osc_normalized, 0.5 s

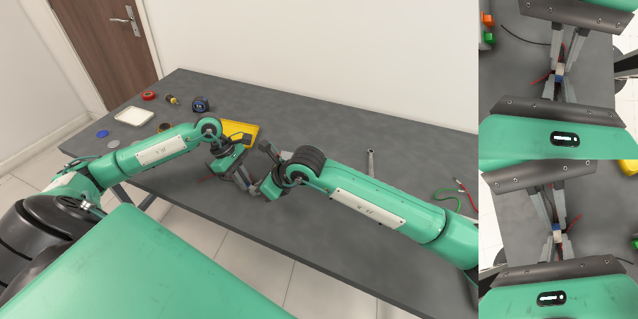R 454 188 818, 0 54 -84, 100 -1 -1, 15. L 454 225 817, -1 -57 -82, -100 1 0, 15. Camera 122 44 1337, 58 36 -73, 52 -85 0

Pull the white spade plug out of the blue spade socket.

[-0.002, -0.179, 0.017, -0.009, 0.003, -0.005, 0.87, -0.002, -0.004, 0.000, 0.008, 0.003, 0.006, 0.87]
